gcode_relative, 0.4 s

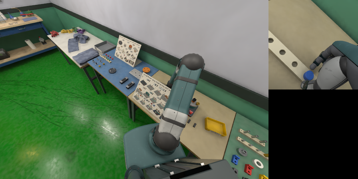R 501 -272 33, -5 24 -97, 66 -72 -21, 18, tips 15 24 124, 16 70 126, 6 43 74. Base. Camera 13 158 818, 59 -12 -80, -20 -98 0

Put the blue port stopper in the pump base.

G91 G1 X0.0 Y0.0 Z0.0 A0.0 B0.0 C0.0 S9.2
M100 (thumb) 0.3 6.0 0.0
M100 (index) 0.1 -7.8 0.1
